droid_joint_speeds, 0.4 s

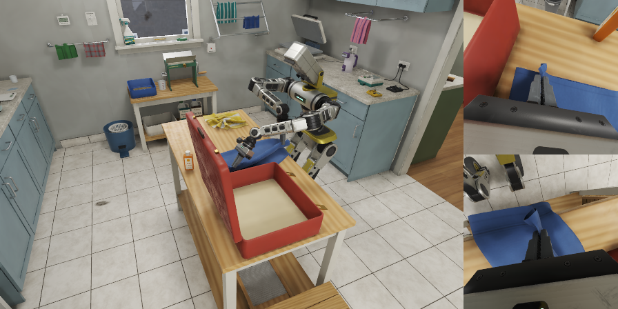R joints 102 -4 -100 98 -82 66 -77, 308 144 909, 1 20 -98, 2 98 20, 4. L joints 102 32 -120 72 -111 46 57, 681 248 916, 65 10 -75, 5 -100 -8, 4. Torso joints 358. Base. Camera 1186 1378 1818, -33 -76 -56, -92 40 -1

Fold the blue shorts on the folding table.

[-0.06, -0.06, -0.05, -0.06, -0.05, -0.04, 0.00, 1.00, -0.10, -0.01, -0.02, -0.08, -0.03, -0.03, 0.03, 0.95, 0.000, 0.000, 0.000, 0.000]
